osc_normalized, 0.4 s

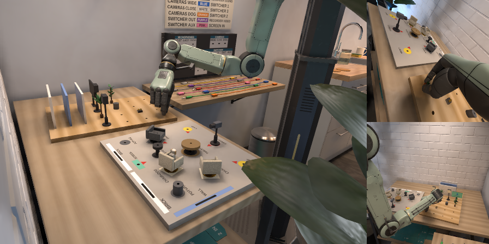R 414 243 39, 0 5 -100, -6 100 5, 0, tips 20 44 148, 22 68 150, 8 53 86, -13 49 77. Base. Camera 60 1111 397, 27 -88 -40, -95 -32 5

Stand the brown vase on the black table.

[-0.036, 0.109, 0.222, 0.000, 0.000, 0.000, 1.00, 0.000, 0.000, 0.000, 0.000, 0.000, 0.000, -0.002, 0.001, -0.038, 0.000, 0.007, -0.030, 0.000, 0.000, 0.000]
